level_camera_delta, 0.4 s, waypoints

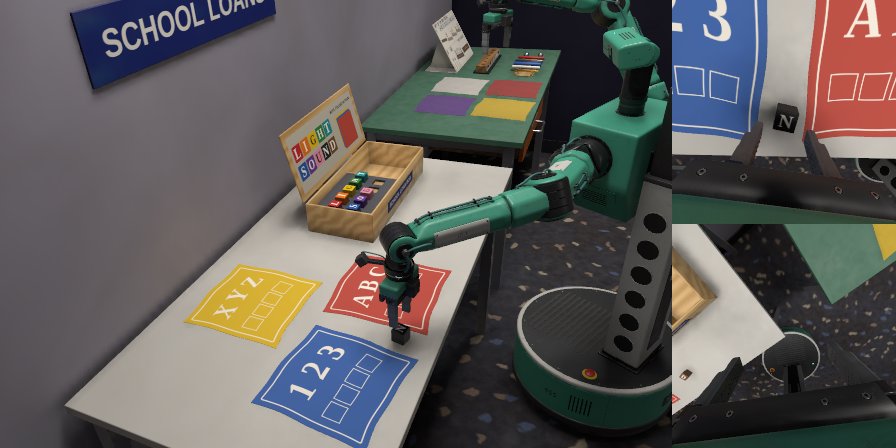R 538 529 2037, 0 100 0, 77 0 63, 110. L 92 881 1023, 1 100 0, 55 -1 84, 54. Base. Camera 961, -4 52 86, 100 7 0

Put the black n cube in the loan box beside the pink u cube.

R500500500500500500500 L501556503500505501500 B500500500
